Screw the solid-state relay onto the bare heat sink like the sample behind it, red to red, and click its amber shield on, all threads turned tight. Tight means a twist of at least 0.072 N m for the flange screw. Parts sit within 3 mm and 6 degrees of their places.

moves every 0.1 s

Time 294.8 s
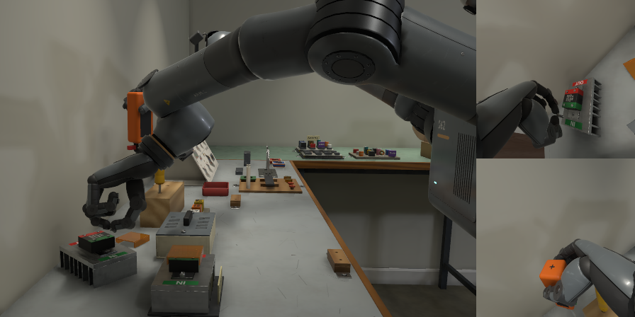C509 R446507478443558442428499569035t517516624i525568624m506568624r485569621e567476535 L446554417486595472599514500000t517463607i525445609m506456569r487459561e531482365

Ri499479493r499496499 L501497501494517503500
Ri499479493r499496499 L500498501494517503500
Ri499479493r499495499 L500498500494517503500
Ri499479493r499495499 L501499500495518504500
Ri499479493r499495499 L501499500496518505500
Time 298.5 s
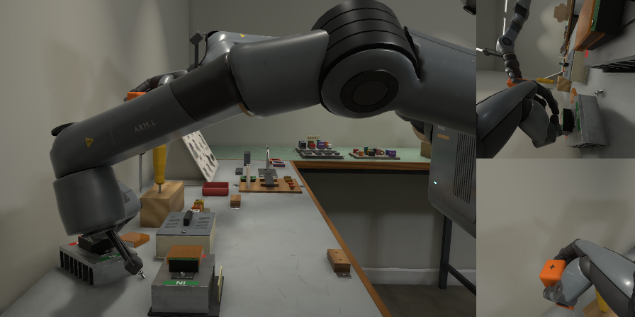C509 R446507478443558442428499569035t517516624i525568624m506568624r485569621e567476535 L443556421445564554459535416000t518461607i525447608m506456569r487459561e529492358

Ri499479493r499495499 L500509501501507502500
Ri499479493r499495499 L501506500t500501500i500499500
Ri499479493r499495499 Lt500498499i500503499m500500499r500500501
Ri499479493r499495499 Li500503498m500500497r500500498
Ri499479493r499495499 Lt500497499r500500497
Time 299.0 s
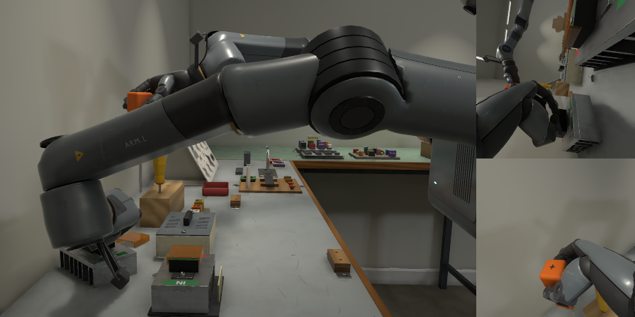C509 R446507478443558442428499569035t517516624i525568624m506568624r485569621e567476535 L443559421449562559451535421000t517460607i524449609m506456573r487460566e528496360

Ri499480493r499495498 L500499500i500502499m500500497r500500497
Ri499480493r499495498 Lm500500497r500500497
Ri499479493r499495499 Lr500499498
Ri499479493r499496499
Ri499479493r499496499 L503494500498500499500t500500499i500500499r500500501
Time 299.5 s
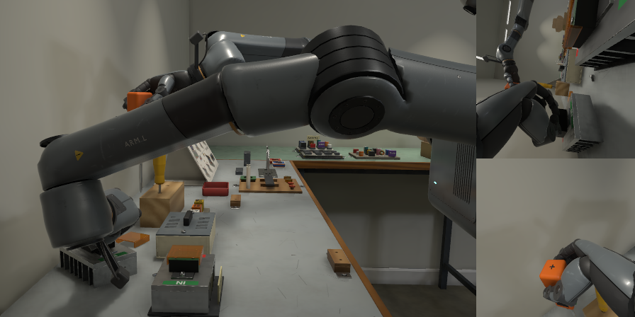C509 R446507478443558442428499569035t517516624i525568624m506568624r485569621e567476535 L443558421449562559451536420000t517460607i524449609m506456569r487459562e528496360

Ri499480493r499495499 L505487500495501497500t500505500i500494500m500500503r500501503
Ri499480493r499495499 L508487500491502494500t500510501i501489500m500500505r500501505
Ri499480493r499495499 L511493501488503492500t500509501i501489501m500500505
Ri499479493r499495499 L512497502486503491500
Ri499480493r499495499 L512498501485503491500
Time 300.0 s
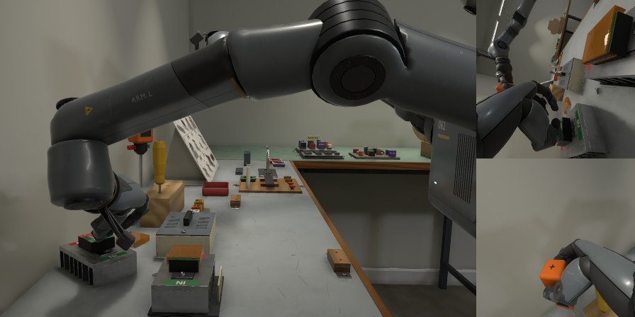C509 R446507478443558442428499569035t517516624i525568624m506568624r485569621e567476535 L448555421459577549452527417006t517469608i525437609m506456575r487460566e529487364

Ri499480493r499495499 L513498501485503491500
Ri499480493r499495499 L513498501486503491500
Ri499480493r499495499 L517502501486503491500
Ri499480493r499495499 L522507501485503491500
Ri499480493r499495499 L524512501486503492500
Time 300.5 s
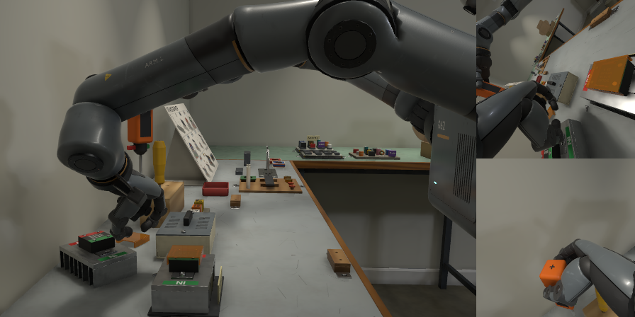C509 R446507478443558442428499569035t517516624i525568624m506569624r485569621e567476535 L457556421476593527450512414007t517470608i525437609m506456575r487460567e531480373

Ri499480493r499495499 L523516501488503493500
Ri499480493r499495499 L516518501493502495500
Ri499480493r499495499 L507519500497500498500
Ri499480493r499495499 L502520500499500499500
Ri499480493r499495499 L501518500
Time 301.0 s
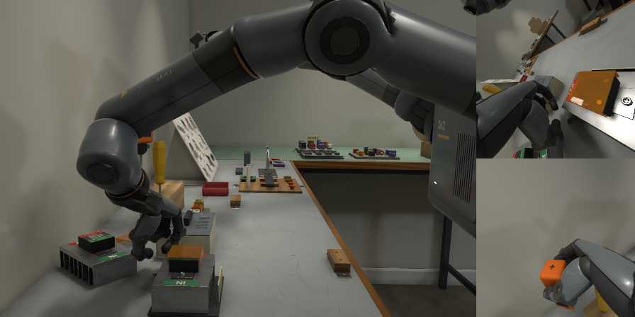C509 R446507478443558442428499569035t517516624i525568624m506569624r485569621e567476535 L464566421484597516449506414007t517470608i525437609m506456575r487460567e530480377

Ri499480493r499495499 L501511500
Ri499480493r499495499
Ri499480493r499495498
Ri499480493r499495498
Ri499480493r499495499
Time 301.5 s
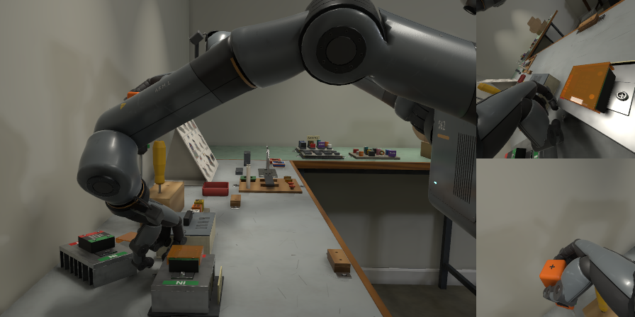C509 R446507478443558442428499569035t517516624i525568624m506568624r485569621e567476535 L464569421484597516449506414007t517470608i525437609m506456575r487460567e530482377

Ri499480493r499496499
Ri499480493r499496499
Ri499480493r499495499
Ri499480493r499495499
Ri499480493r499495499
Ri499480493r499495499 L500501500
Ri499480493r499495499 L500503500
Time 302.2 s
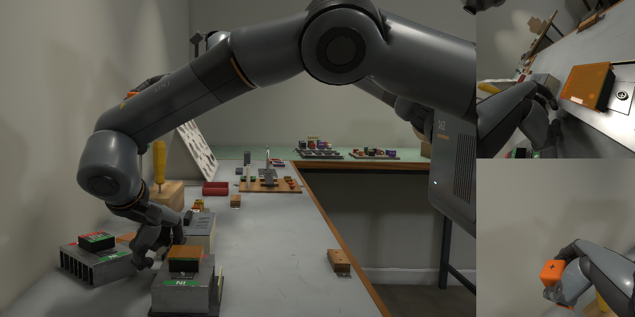C509 R446507478443558442428499569035t517516624i525568624m506569624r485569621e567476535 L464569421484597516449506414007t517470608i525437609m506456575r487460567e530482378

Ri499480493r499495499 L500506501
Ri499480493r499495499 L500507501
Ri499480493r499495499 L501507500
Ri499480493r499495499 L501505500
Ri499480493r499495499 L501504500
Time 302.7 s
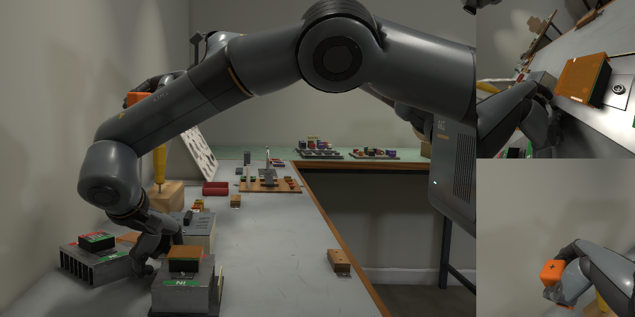C509 R446507478443558442428499569035t517516624i525568624m506569624r485569621e567476535 L464573422484597516449506414007t517470608i525437609m506456575r487460567e529484378

Ri499480493r499495499 L500503500
Ri499480493r499495499 L500502500
Rt504541487i499480493r499495499 L501501500
Ri499480493r499495499
Ri499480493r499495499
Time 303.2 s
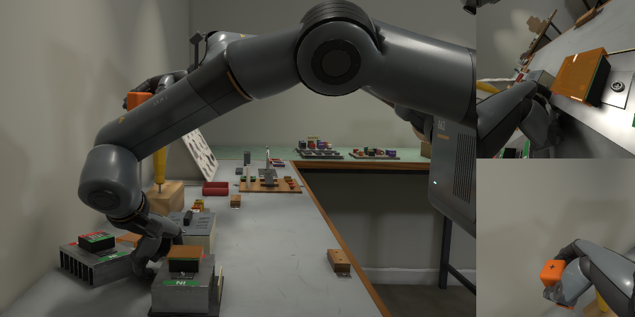C509 R446507478443558442428499569035t516516624i525568624m506569624r485569621e567476535 L464574422484597516449506414007t517470608i525437609m506456575r487460567e529485378

Ri499480493r499495498
Ri499480493r499495498
Ri499480493r499495499
Ri499480493r498496499
Ri499480493r498496499
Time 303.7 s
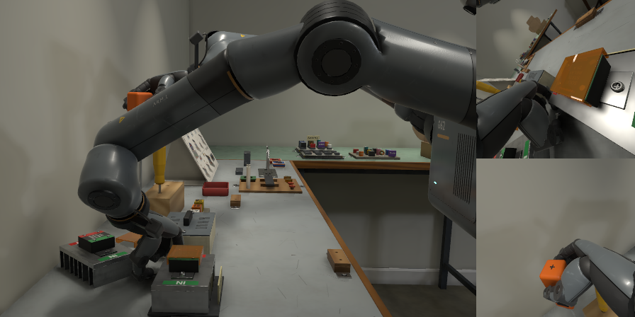C509 R446507478443558442428499569035t516516624i525568624m506569624r485569621e567476535 L464574422484597516449506414007t517470608i525437609m506456575r487460567e529485378

Ri499480493r499495499 Lt500494500i499505500
Ri499480493r498495499 Lt500493500
Ri499480493r498495499 Li499506500
Ri499480493r498495499 Li499506499
Ri499480493r498495499 Lt501503499i500501499
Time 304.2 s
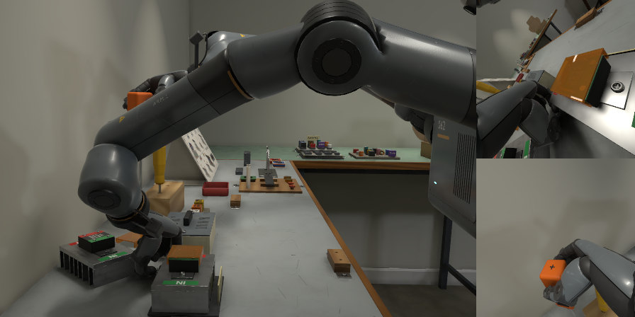C509 R446507478443558442428499569035t516516624i525568624m506569624r485569621e567476535 L464574422484597516449506414000t517464608i525444609m506456575r487460567e529485378

Ri499480493r498495499 Lt501501498i500501498m500500499r500500499
Ri499480493r498495499 Lt501499499i500502499m500500497r500500497
Ri499480493r498495499
Ri499480493r498495499 Lt500500501i500500501m500500501r500500501
Ri499480493r498495499
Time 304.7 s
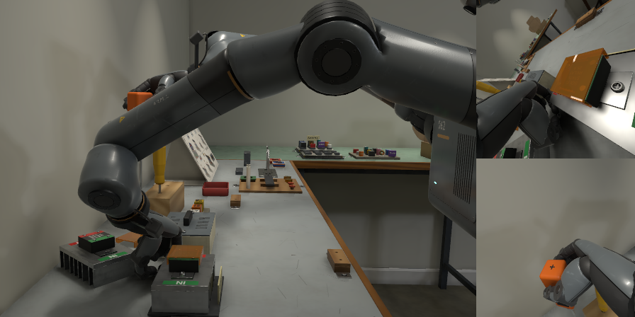C509 R446507478443558442428499569035t516516624i525568624m506569624r485569621e567476535 L464574422484597516449506414000t518465607i525445608m506456573r487460565e529485378

Rt505541487i499480493r498495499 Lt500498499i500501499m500500501r500500501
Ri499480493r498495499 Li500502499m500500497r500500498
Ri499480493r498495499 L500498500r500500497
Ri499480493r498495499 L500496499m500500497r500500497
Ri499480493r498495499 L498494498t500499500m500500498
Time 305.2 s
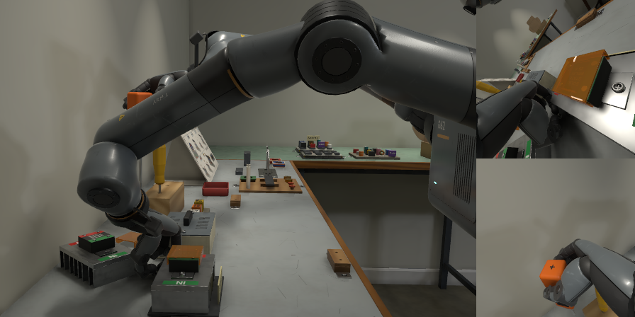C509 R446507478443558442428499569035t516516624i525568624m506569624r485569621e567476535 L464573422484597516449506414000t518463606i525446608m506456571r487460563e529485378

Ri499480493r498495499 L497495497m500500498r500499498
Ri499480493r498495499 Lt500501501i500499501m500500504r500500504
Ri499480493r498495499 Lt500497501i500503501m500500505
Ri499480493r498495499 Lt500496501
Ri499480493r498495499
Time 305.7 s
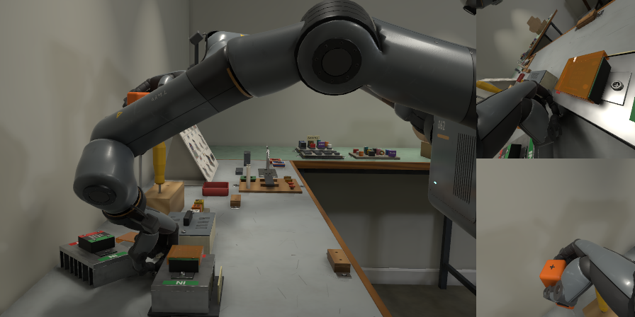C509 R446507478443558442428499569035t516516624i525568624m506569624r485569621e567476535 L463572421484597516449506414000t518461608i524448609m506456575r487460566e529485378

Ri499480493r498495499 Lt500500499i500501500
Ri499480493r498495499 Lt500498499i500503499m500500498r500500498
Ri499480493r498495499 Lm500500497r500500497
Ri499480493r498495499
Ri499480493r498495499 Lm500500497r500500497
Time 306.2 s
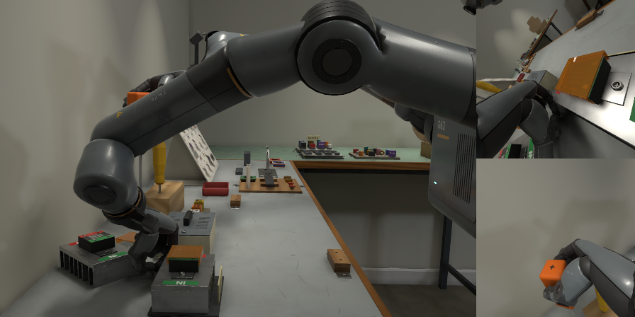C509 R446507478443558442428499569035t516516624i525568624m506569624r485569621e567476535 L463572421484597516449506414000t517460608i524449609m506456572r487460564e529485378

Ri499480493r498495499 Lt500499499i500500499m500500499r500500499
Ri499480493r498495499 Lt500504500i500495500m500500501r500500501
Ri499480493r498495499 Lt500507500i501491500m500500504r500500504
Rt506541487i499480493r498495499 Lt500508501i501491500
Ri499480493r498495499 Lt500505500
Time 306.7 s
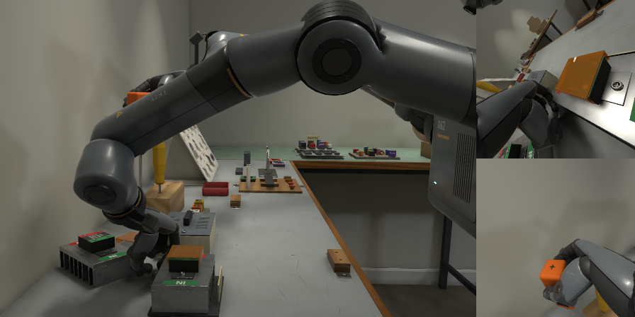C509 R446507478443558442428499569035t517516624i525568624m506569624r485569621e567476535 L463572421484597516449506414001t517466608i525441609m506456574r487460566e529485378

Ri499480493r498495499
Rt505541487i499480493r498495499
Ri499480493r498495499
Ri499480493r498495499
Ri499480493r498495499 L501499500
Ri499480493r498495499
Rt504541487i499480493r498495499
Ri499480493r498495499 L500499500
Ri499480493r498495499
Ri499480493r498495499
Ri499480493r498495499
Ri499480493r498495499
Ri499480494r498495499
Ri499480494r498495499
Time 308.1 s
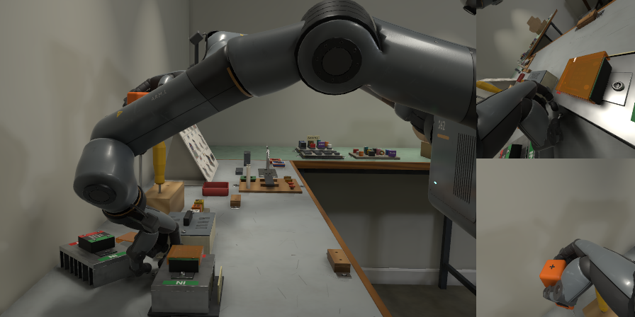C509 R446507478443558442428499569035t517516624i525568624m506568624r485569621e567476535 L463572421484597516449506414004t517468608i525439609m506456575r487460567e529485378

Ri499480493r498495499
Ri499480493r498495498
Ri499480493r498495498 L503500499500502500500
Ri499480493r498495499 L505501500500505500500
Ri499480493r498496499 L505503500500505500500
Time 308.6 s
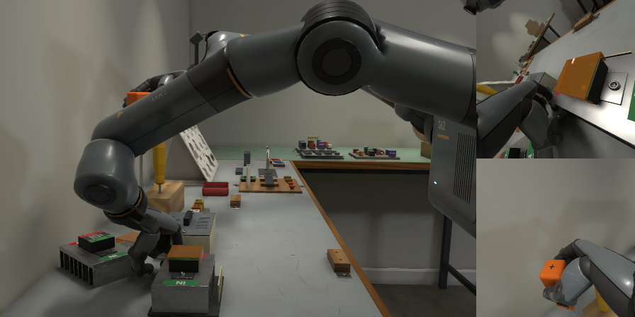C509 R446507478443558442428499569035t517516624i525568624m506569624r485569621e567476535 L464572421485597517445506417004t517468608i525439609m506456575r487460567e529485378

Ri499480493r498496499 L503504500
Ri499480493r498495499 L501503500
Ri499480493r498496499 L500502500
Ri499480493r498496499 L500501500
Ri499480493r498496499
Ri499480493r498496499
Ri499480493r498496499
Ri499480493r498496499
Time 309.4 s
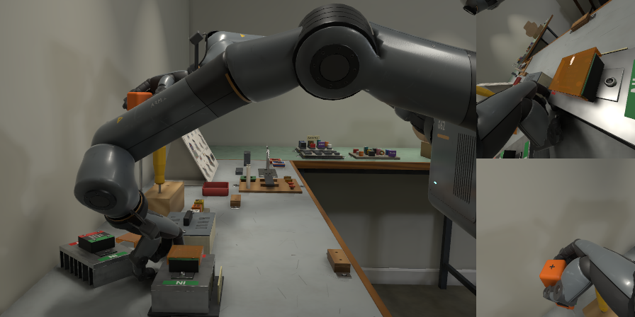C509 R446507478443558442428499569035t517516624i525568624m506569624r485569621e567476535 L465574421485597517444506417004t517468608i525439609m506456575r487460567e528486378

Ri499480493r498496499
Ri499480493r498496499
Ri499480493r498496499
Ri499480493r498496499 Lt500498500i500501500
Ri499480493r498496499 Lt500494500i499505500
Ri499480493r498496499
Ri499480493r498496499 Li499505500
Ri499480493r498496499 Lt500497500i499505500
Ri499480493r498496499 Lt500502500i500501500
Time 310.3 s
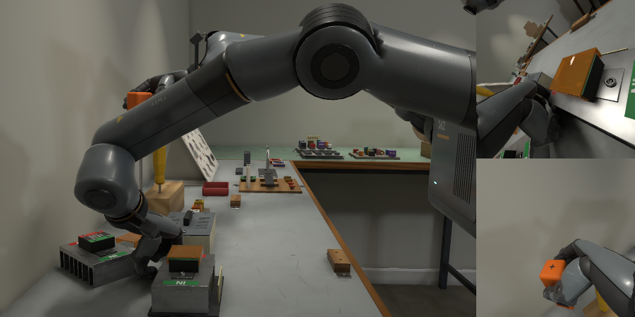C509 R446507478443558442428499569035t517516624i525568624m506569624r485569621e567476535 L465574421485597517444506417000t517463608i525444610m506456575r487460567e528486378

Ri499480493r498496499 Lt501500499i500502499m500500499r500500499
Ri499480493r498496499 Li500501498m500500497r500500497
Ri499480493r498496499 Lt501497499i500503499
Ri499480493r498496499 Lm500500497r500500497
Ri499480493r498496499 Lm500500497r500499498
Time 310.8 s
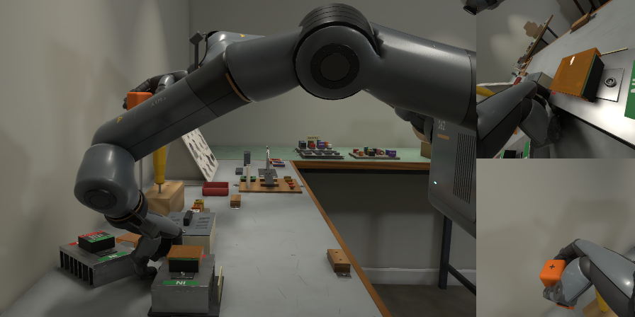C509 R446507478443558442428499569035t517516624i525568624m506569624r485569621e567476535 L465574421485597517444506417000t517464608i525445609m506456572r487460564e528486378

Ri499480493r498496499 Lr500499498
Ri499480493r498496499
Ri499480493r498496499 L500498500
Ri499480493r498496499 L500497500
Ri499480493r498496499 L500496500
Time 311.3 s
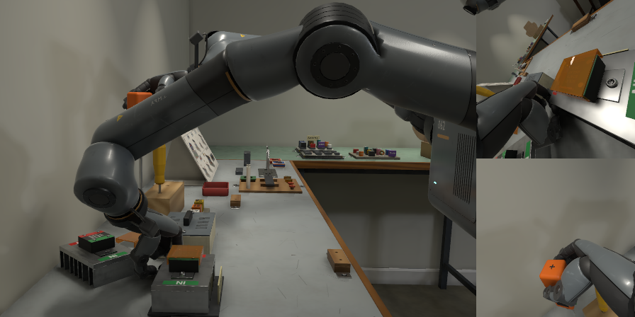C509 R446507478443558442428499569035t517516624i525568624m506569624r485569621e567476535 L464573421485597517444506417000t517464608i525445609m506456569r487459562e528486378

Ri499480493r498496499 L500497500
Ri499480493r498496499
Ri499480494r498496499
Ri499480494r498496499
Ri499480493r498496499
Ri499480493r498496499
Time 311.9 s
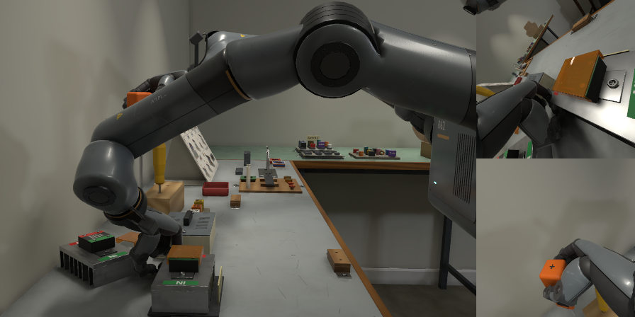C509 R446507478443558442428499569035t517516624i525568625m506569624r485569621e567476535 L464573421485597517444506417000t517464608i525445609m506456569r487459562e528486378

Ri499480493r498496499
Ri499480493r498496499
Ri499480493r498496499
Ri499480493r498496499
Ri499480493r498496499
Ri499480493r498496499 L500497499
Ri499480493r498496499 L500494499
Ri499480493r498496499 L500492500
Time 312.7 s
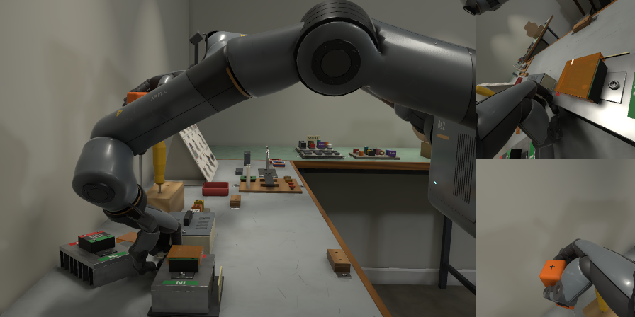C509 R446507478443558442428499569035t517516624i525568624m506569624r485569621e567476535 L464571421485597517444506417000t517464608i525445609m506456569r487459562e529485378

Ri499480493r498496499 L501492500
Ri499480493r498496499 L501492500
Ri499480493r498496499 L501490500
Ri499480493r498496499 L501492500
Ri499480493r498496499
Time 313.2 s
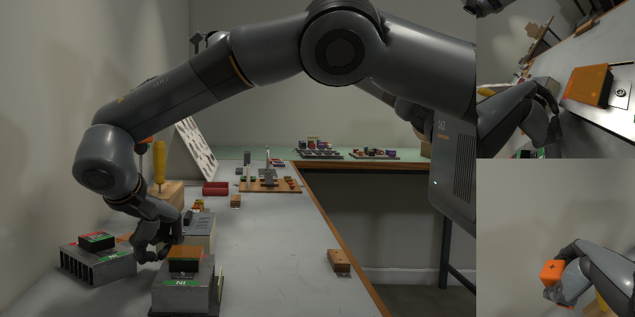C509 R446507478443558442428499569035t517516624i525568624m506569624r485569621e567476535 L464567421485597517444506417000t517464608i525445609m506456569r487459562e529482378

Ri499480493r498496499
Ri499480493r498496499
Ri499480493r498496499
Ri499480493r498496499
Ri499480493r498496499 L500499500
Ri499480493r498496499 L498488500
Ri499480494r498496499 L495474500500499500500
Ri499480494r498496499 L493469503497493500500
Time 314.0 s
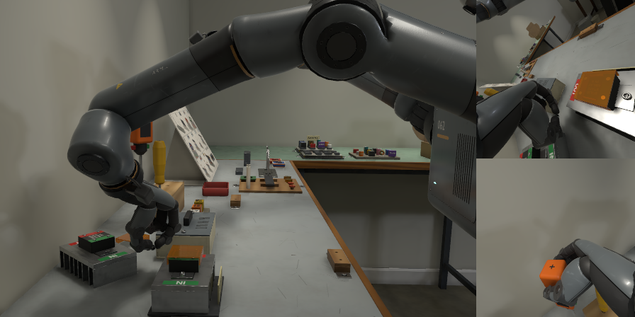C509 R446507478443558442428499569035t517516624i525568625m506569624r485569621e567476535 L463560421485598516446505416000t517464608i525445609m506456569r487459562e530481378

Ri499480493r498496499 L492473506494487499500
Ri499480493r498496499 L492482507494484498500
Ri499480493r498496499 L490490507496482497500
Ri499480493r498496499 L489495505497482496500
Ri499480493r498496499 L488496505498482495500
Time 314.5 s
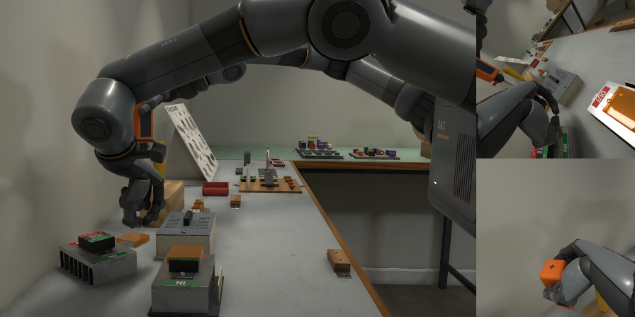C509 R446507478443558442428499569035t517516624i525568625m506569624r485569621e567476535 L458553424487599504472500404000t517464608i525445609m506456569r487459562e533475382

Ri499480493r498496499 L489498505499482494500
Ri499480493r498496499 L489499505499482494500t500498499m500500499
Ri499480493r498496499 L489499506499482494500
Ri499480493r498496499 L490500506500483494500
Ri499480493r498496499 L490500506500483494500
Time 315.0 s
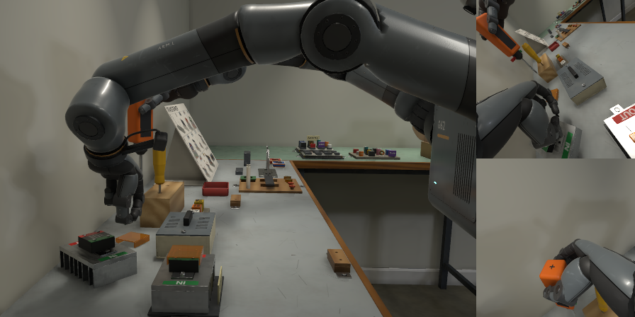C509 R446507478443558442428499569035t517516624i525568625m506569624r485569621e567476535 L452553427500600500509500400000t517464608i525445609m506456569r487459562e531479387

Ri499480493r498496499 L490500505501483493500
Ri499480493r498496499 L491501505502483492500
Ri499480493r498496499 L492502505502483492500
Ri499480493r498496499 L493501505503484492500
Ri499480493r498496499 L493502505504484491500
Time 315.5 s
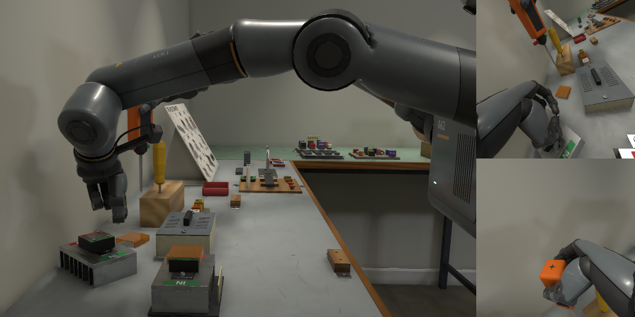C509 R446507478443558442428499569035t517516624i525568625m506569624r485569621e567476535 L447553431515599507540501408000t517464608i525445609m506456569r487459562e530484390

Ri499480493r498496499 L494503504504484491500
Ri499480493r498496499 L495503503505485491500
Ri499480493r498496499 L496503502505485491500
Ri499480494r498496499 L496503502505485491500
Ri499480494r498496499 L495503500504485490500
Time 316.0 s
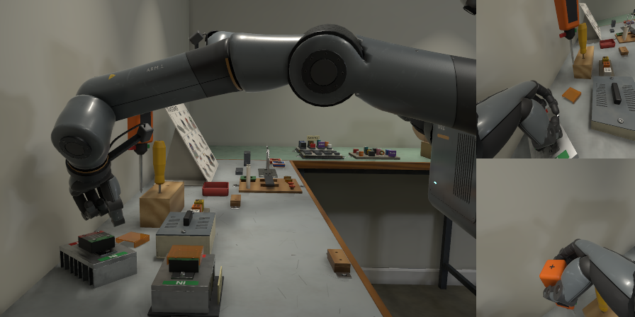C509 R446507478443558442428499569035t517516624i525568625m506569624r485569621e567476535 L445555433528593522564499424000t517464608i525445609m506456569r487459562e528489389

Ri499480493r498496499 L495504498504485489500
Ri499480493r498496499 L496504498503486490500
Ri499480493r498496499 L496504498502488492500
Ri499480493r498496499 L497501499501493495500
Ri499480493r498496499 L500500499
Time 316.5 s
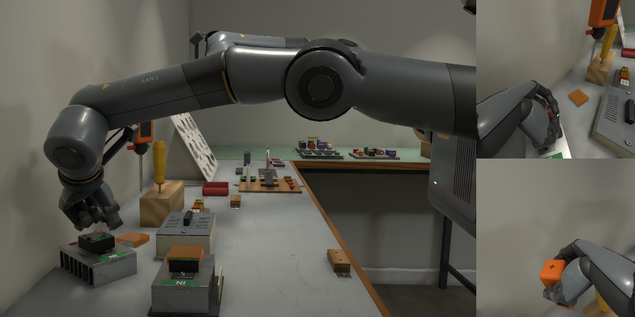C509 R446507478443558442428499569035t517516624i525568625m506569624r485569621e567476535 L443557432536587533578491438000t517464608i525445609m506456569r487459562e527494389

Ri499480493r498496499
Ri499480493r498496499
Ri499480493r498496499
Ri499480493r498496499
Ri499480493r498496499
Ri499480493r498496499
Ri499480493r498496499
Ri499480493r498496499 L500501501
Ri499480493r498496499 L500502502
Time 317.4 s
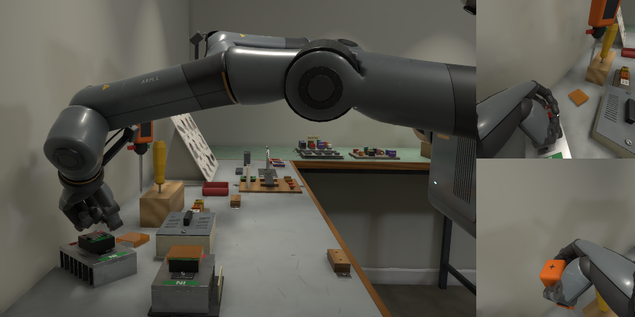C509 R446507478443558442428499569035t517516624i525568625m506569624r485569621e567476535 L443557432536587533578491438000t517464608i525445609m506456569r487459562e527494389

Ri499480493r498496499 L500503501
Ri499480493r498496499 L500502500
Ri499480493r498496499 L501502500500501501500
Ri499480493r498496499 L500501500499501501500
Ri499480493r498496499 L500501499
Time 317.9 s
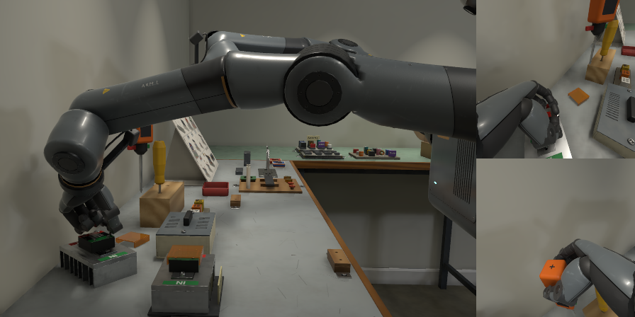C509 R446507478443558442428499569035t517516624i525568625m506569624r485569621e567476535 L443558432536588532577491437000t517464608i525445609m506456569r487459562e527495390

Ri499480493r498496499 L500500498
Ri499480494r498496499 L499499498
Ri499480494r498496499 L499498498499500501500
Ri499480493r498496499 L499499499
Ri499480493r498496499 L499498499499500501500
